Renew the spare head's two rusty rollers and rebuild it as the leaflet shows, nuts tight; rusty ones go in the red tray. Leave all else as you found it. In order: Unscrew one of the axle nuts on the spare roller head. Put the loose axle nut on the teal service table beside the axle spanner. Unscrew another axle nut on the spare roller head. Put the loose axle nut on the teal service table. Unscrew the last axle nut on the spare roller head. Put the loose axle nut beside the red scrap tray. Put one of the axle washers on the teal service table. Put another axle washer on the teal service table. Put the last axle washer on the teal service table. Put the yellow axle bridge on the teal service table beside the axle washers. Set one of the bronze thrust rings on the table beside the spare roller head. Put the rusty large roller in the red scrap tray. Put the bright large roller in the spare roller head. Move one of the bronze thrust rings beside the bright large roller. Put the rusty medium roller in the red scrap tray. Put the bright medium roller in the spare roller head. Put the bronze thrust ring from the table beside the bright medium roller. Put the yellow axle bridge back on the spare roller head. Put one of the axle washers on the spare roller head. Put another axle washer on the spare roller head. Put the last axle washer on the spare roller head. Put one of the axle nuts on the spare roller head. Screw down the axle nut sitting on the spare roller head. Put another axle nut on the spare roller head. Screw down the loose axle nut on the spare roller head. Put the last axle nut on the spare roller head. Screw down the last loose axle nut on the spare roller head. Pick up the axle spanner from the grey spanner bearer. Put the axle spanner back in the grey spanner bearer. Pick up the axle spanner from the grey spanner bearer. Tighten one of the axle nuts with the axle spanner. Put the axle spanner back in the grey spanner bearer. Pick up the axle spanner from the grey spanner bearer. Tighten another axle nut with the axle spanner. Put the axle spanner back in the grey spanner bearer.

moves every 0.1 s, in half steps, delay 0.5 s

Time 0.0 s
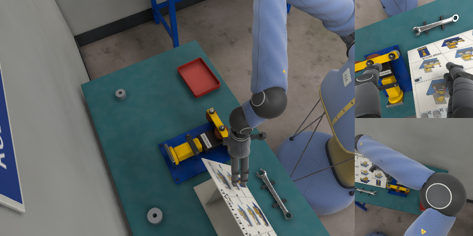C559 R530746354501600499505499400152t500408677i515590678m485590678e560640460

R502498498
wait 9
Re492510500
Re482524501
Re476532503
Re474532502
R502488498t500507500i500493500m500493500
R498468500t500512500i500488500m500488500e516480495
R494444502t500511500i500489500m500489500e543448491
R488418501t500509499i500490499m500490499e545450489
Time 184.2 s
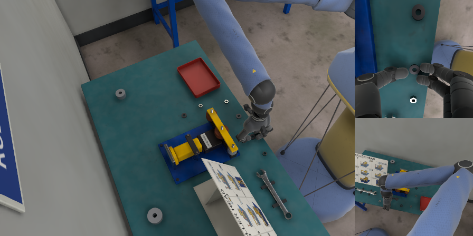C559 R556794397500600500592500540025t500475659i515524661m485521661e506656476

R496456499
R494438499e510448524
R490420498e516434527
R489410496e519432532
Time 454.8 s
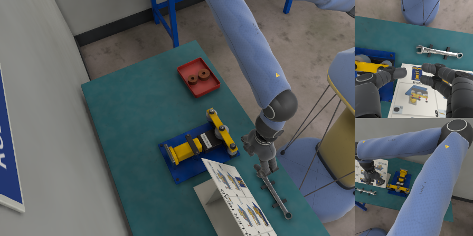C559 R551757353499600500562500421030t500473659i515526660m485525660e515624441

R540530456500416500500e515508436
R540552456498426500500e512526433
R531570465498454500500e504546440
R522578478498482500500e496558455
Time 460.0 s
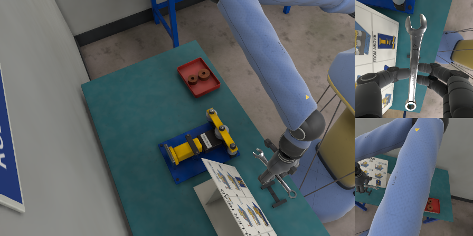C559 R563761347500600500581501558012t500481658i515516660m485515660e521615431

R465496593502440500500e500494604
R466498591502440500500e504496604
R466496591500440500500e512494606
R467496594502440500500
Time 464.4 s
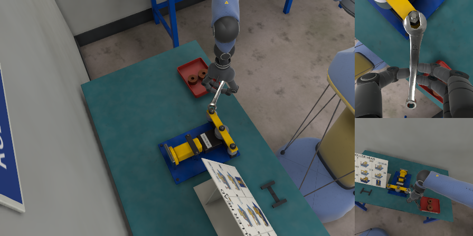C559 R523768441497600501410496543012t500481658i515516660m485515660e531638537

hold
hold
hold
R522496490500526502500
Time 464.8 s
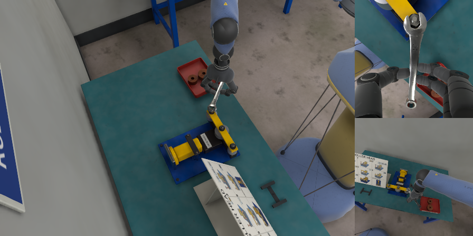C559 R521768441497600502408497538012t500481658i515516660m485515660e531638537

R543496477502552502500e484494475
R546496470504560503500e475492457
R543496465504558503500e473494448
R537498462502558500500e475492447
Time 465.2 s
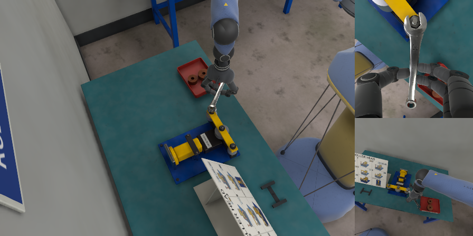C559 R522768440497600502408497540012t500481658i515516660m485515660e531638536

R531498461502556500500
R528498458504556503500
R522496457506554503500
R516496458504546501500
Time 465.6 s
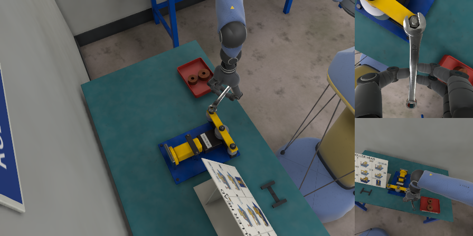C559 R529768435496600504429494570012t500481659i515515660m485515660e525636526

R511498463502540500500e485498457
R507498469502538500500
R506496468502536498500
R502496466502536498500
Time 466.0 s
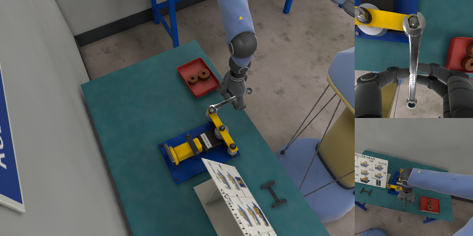C559 R536768426497600508465491593012t500481659i515515659m485515660e519634511

R500496465504534501500
R497498469504530501500
R497498473502524500500
R497496483500514500500i500492496m500490495
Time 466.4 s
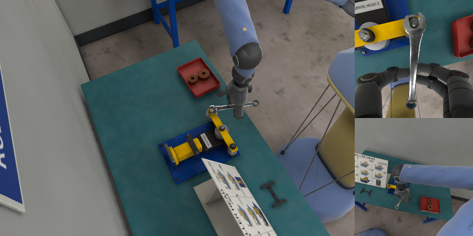C559 R537768419499599511496489599012t500481659i515515660m485516660e516633501

hold
hold
R495496483496516501500e502502511
R491496472491532503500e503508517
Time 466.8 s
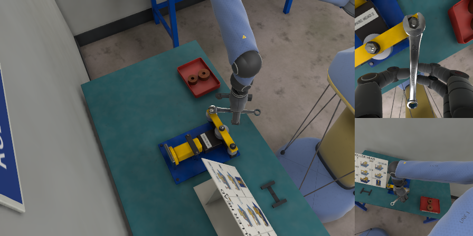C559 R537768413503599513520486597012t500482658i515516660m485517660e514634494

R491496472493532503500e500510510
R490496476498526500500e498508500
R491498482500514500500
hold
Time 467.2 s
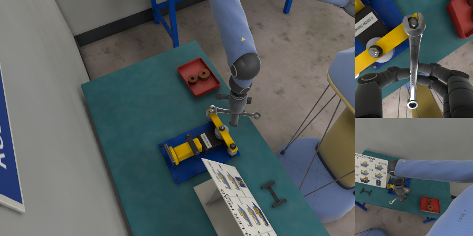C559 R537768411503599513526487596012t500482658i515516660m485517660e514634494

R497496495
hold
hold
R500498500498496502500
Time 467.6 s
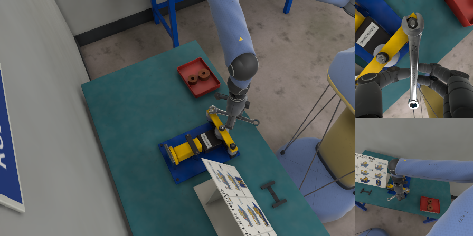C559 R536768407505600509546490588012t500482658i515516660m485517660e513635493

R503498505495492503500
R503496509494490501500
R503496509496490501500
R503496507
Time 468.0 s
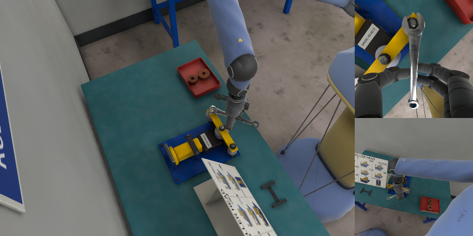C559 R535768406504600509546490588012t500482658i515516660m485517660e513635493

hold
hold
R502498502500498500500
R506498503
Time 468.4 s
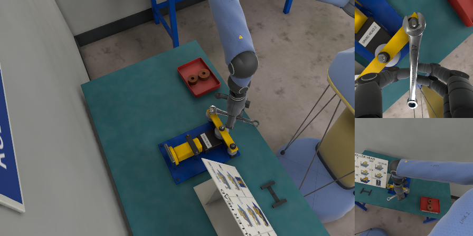C559 R536768408502600505541494591012t500481659i515516660m485516660e514636497

R514496500500498500500
R523496498
R527492497
R525488498
R516478499
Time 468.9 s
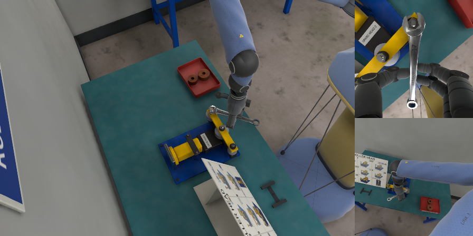C559 R536768408502600505540494592012t500481659i515516660m485516660e514636498

R506470503
R499472520500496500500e514486535
R497482542500486500500e521490556
R494490558500458500500e525496567
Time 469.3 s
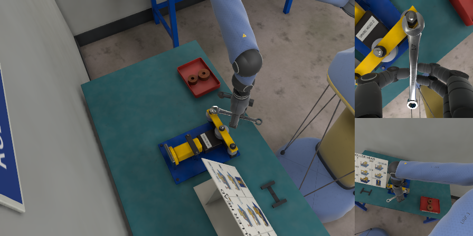C559 R540767408502600505539494592012t500481659i515515660m485516660e514635497

R493492564500432500500e526504570
R495494562502420500500e526502574
R496496560502418500500e528506572
R496498558502420500500e530512574
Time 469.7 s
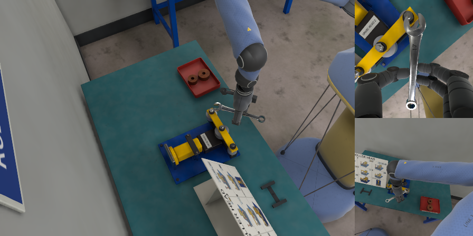C559 R541762411502600505537494593012t500481659i515516660m485515660e517632503

R496500560500424500500e536516582
R494506558500436500500
R491520551502460502500
R489526530502482502500
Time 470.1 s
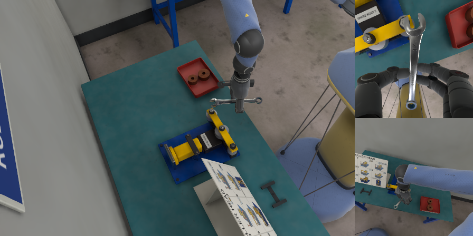C559 R539762425499600505486495599012t500481659i515516660m485515660e523632519

R486516500500494500500
R489504484
hold
hold
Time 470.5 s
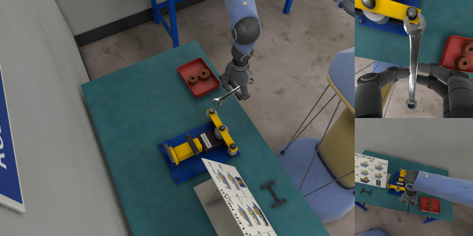C559 R537763439497600504438495579012t500481659i515516660m485515660e530636534

hold
R502496500
Rt500509495i500493497m500491495
R501496496
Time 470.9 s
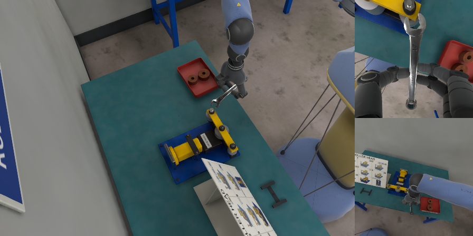C559 R534767440497600504435495575012t500481659i515516660m485515660e529638533

R499496492500496502500
R496496487500492502500
R496496489
R497498491500498500500
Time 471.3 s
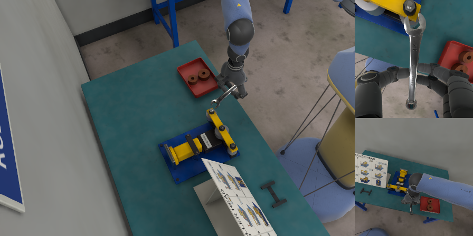C559 R534767440497600504435495576012t500481659i515516660m485515660e529638534

R499498494
R499498494
R501498494
R501496492500502500500
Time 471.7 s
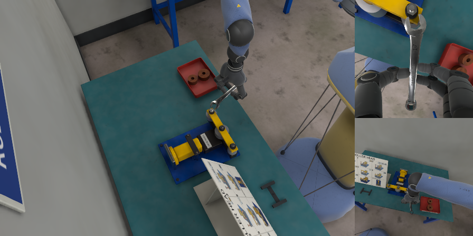C559 R533767438496600504432494573012t500481659i515516660m485515659e528638532

R500496488500506500500e498496489
R500498486500508500500
R500496488
hold
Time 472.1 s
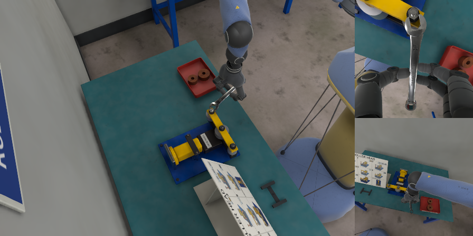C559 R532767437496600504432494573012t500481659i515516660m485515659e527638531

hold
hold
hold
hold
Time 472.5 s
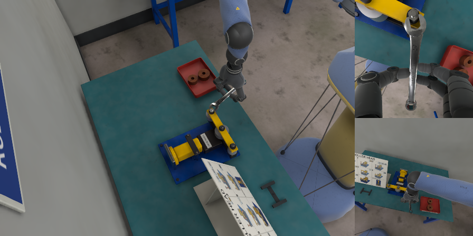C559 R532768436496600504435495576012t500481659i515516660m485515659e526637529

R506498491502508500500
R507498485502514500500
R502498490500504502500
R496498499500494502500
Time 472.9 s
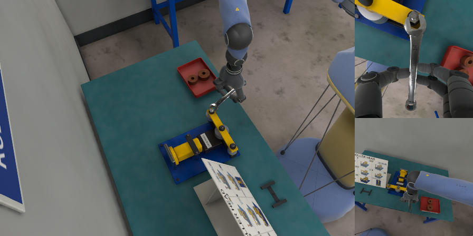C559 R532768435496600504435495576012t500481659i515516660m485515659e526637529

R494496501500492500500
R496496497500494500500
R499496494500500500500
R500496490500504500500
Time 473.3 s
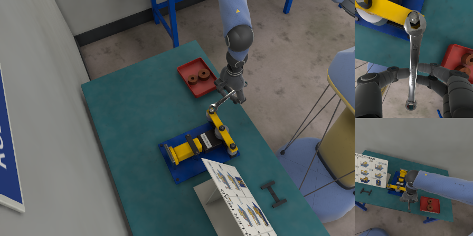C559 R533768434497600505439494579012t500481659i515516660m485515659e525637526

hold
hold
hold
hold
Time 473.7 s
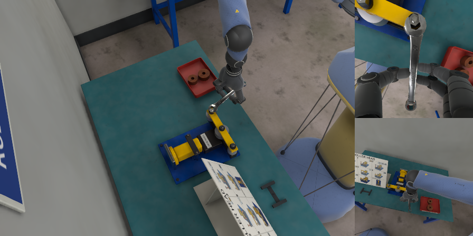C559 R532768434496600504436494576012t500481659i515516660m485515659e525637527

hold
R516498480506524503500
R527498462509548506500e465486413
R526496456509548506500e468482419
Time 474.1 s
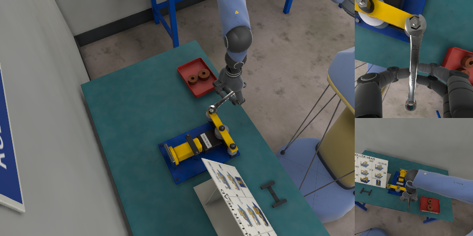C559 R531768433496600504437494577012t500481659i515516660m485515659e525637526

R521496459504540503500t500507497i500491495e480494442
R516498464502536500500e485498457
R512498466502534500500
R510496465502532500500
R508496467502526500500
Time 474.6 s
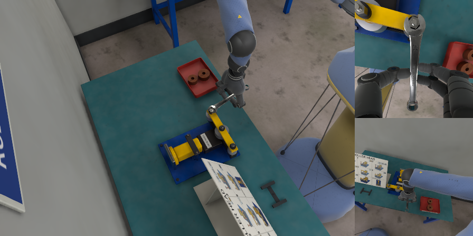C559 R534768429495599509456489589012t500483657i515517661m485518660e519634512

R506498477502516500500
Rt500504498i500489494m500486494
hold
hold
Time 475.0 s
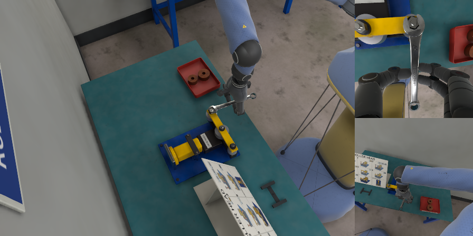C559 R537768423498599512481487597012t500484657i515518661m485519660e516633503

R503496496494496501500
R502496502488490500500m500486493
R501498508490488500500i500489494
R501498508494488499500m500488494
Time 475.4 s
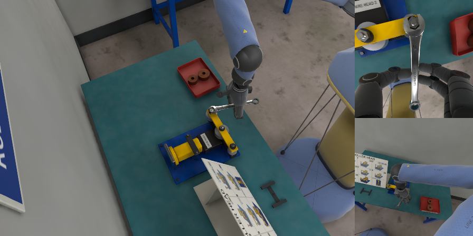C559 R537768420499599513490487599012t500484657i515518661m485519661e516634501

Rt500507497m500490495
R500498500500498500500m500491496
hold
hold
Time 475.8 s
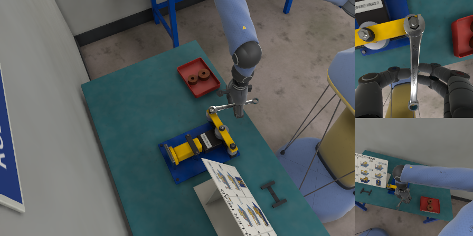C559 R537768421499600508486492599012t500482658i515517660m485517660e518636509

R505496483506516501500
R508496469512530502500
R505498462510532502500e482488432
R505498462506530501500t500507495i500491495m500489495e486498455
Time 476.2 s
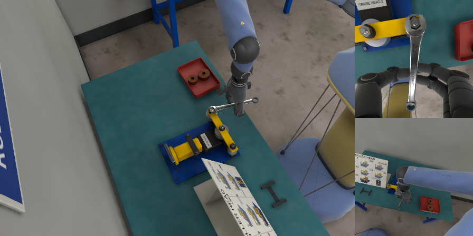C559 R537768422499600506481494598012t500481658i515516660m485515659e519636512

R502496466504528501500i500490496e489502470
R500496467502526500500t500506496
R500496467502522500500
R499496471500518500500
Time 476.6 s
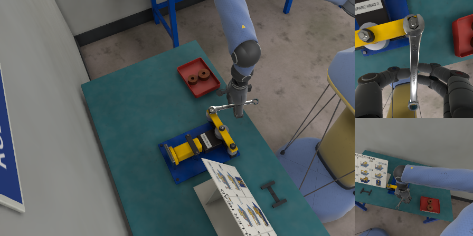C559 R537768420500599511495489599012t500483658i515517660m485519661e516634502

R498496477500512502500
hold
Ri500489494
R500496486500500500500
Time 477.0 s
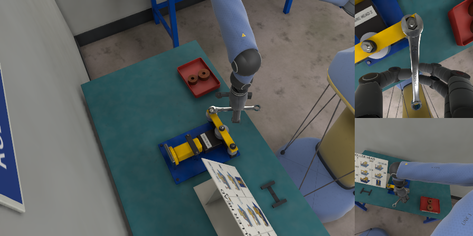C559 R537768415502599513515487598012t500485656i515519661m485521661e514635496

R500496488500498500500
R503496496494492501500
R503496505489488502500
R504496511491486503500
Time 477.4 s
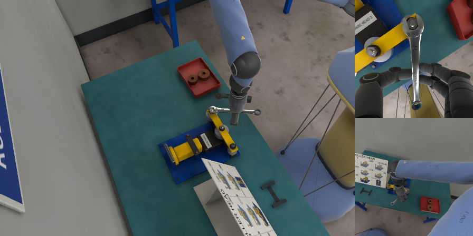C559 R537768413503599513522487597012t500486656i515519662m485522662e514635495

R504498511494484501500i500490495m500488495
R503498507t500507496i500491496m500490496
Rt500508496m500492496
hold
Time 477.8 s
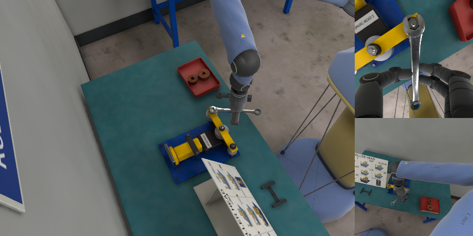C559 R537768414502600509517491598012t500485657i515519661m485520661e515636500

R504496499
hold
hold
R504496499
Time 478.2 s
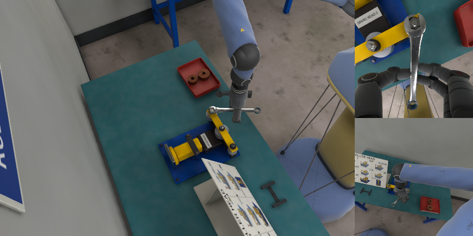C559 R537768415501600506510494599012t500483657i515517660m485517661e516637505

R506496499
R514496502
R522496504e503498507
R526494505e503496505
R524488504
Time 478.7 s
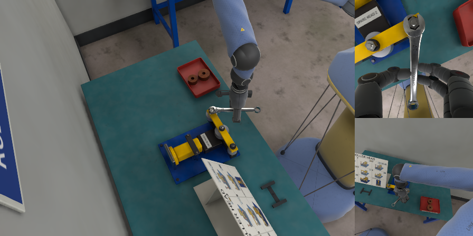C559 R538768415501600506510494599012t500483657i515517660m485518661e516637505

R514478500
R507470495t500509495i500492497m500492497
R509466481
R515466460500502500500
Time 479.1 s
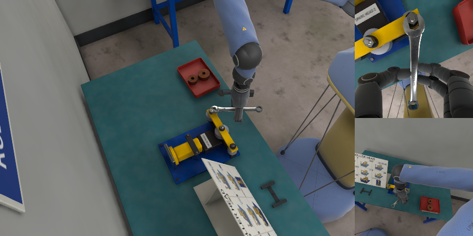C559 R541768416501600506510494599012t500483657i515517660m485518661e516636505

R522476435500516500500e489478435
R527486415502530500500
R531492404500536500500
R531496404500540500500
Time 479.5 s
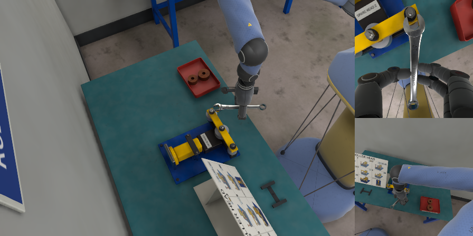C559 R543763416501600506510494599012t500483657i515517661m485518661e517632504

R531498406500540500500e486506406
R533498404498540500500e492504407
R533496404498540500500
R531496404500540500500
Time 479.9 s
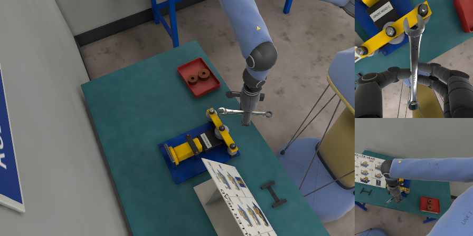C559 R548759400501600506525494597012t500483657i515517661m485518661e513629484

R531498404500540502500
R531498404498540502500e502516417
R531498404498540500500e506514420
R531502406498540500500e508520418
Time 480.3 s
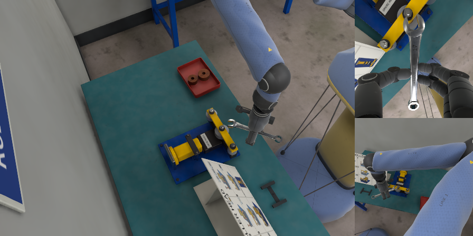C559 R554759379503600505554494584012t500483657i515517661m485518661e511629461

R530518410498538502500e508532418
R529536418497532504500e508542422
R524560435497522504500e506558430
R518580456497512506500e501564445
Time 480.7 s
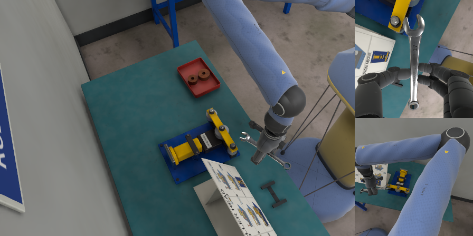C559 R561759358505600504577494563012t500483657i515517661m485518661e512632440

R511592471495504505500e499566461
R509590481495500505500
R506576489497500504500
R505560495
